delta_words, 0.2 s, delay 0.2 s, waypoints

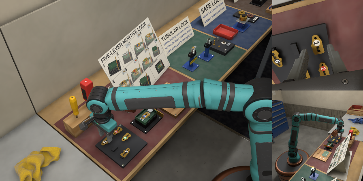R -154 958 694, 0 100 0, -75 0 66, 38. Base. Camera 1014, -2 70 71, 100 3 0

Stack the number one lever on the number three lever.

R right 1 down 18 tipaway 0 B501500500
